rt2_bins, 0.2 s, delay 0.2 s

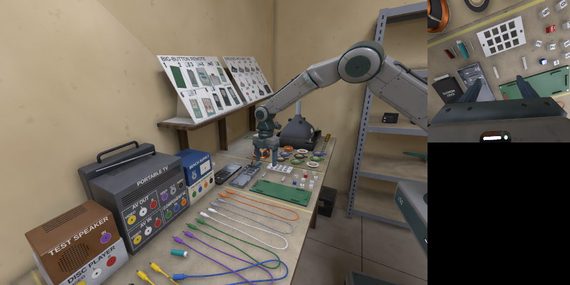R 634 -133 79, -1 0 -100, -92 39 1, 78. Base. Camera 465 689 479, 44 -84 -33, -90 -43 -9

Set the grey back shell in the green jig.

0 149 135 119 128 129 143 74 128 128 128
